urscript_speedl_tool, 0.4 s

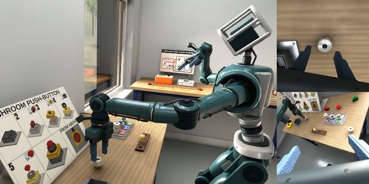R 293 150 1239, -68 56 -47, -35 32 88, 110. L -125 442 706, 0 100 -1, 50 1 86, 52. Base. Camera 506, 1 25 97, 100 -6 0

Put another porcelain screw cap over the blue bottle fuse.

speedl(in_tool([0.000, 0.000, 0.000, 0.00, 0.00, 0.00]), a=5) # right
rq_move(0) # right
speedl(in_tool([0.020, 0.006, 0.053, 0.00, 0.00, 0.00]), a=5) # left
rq_move(134) # left
set_base([0.000, 0.000, 0.000])
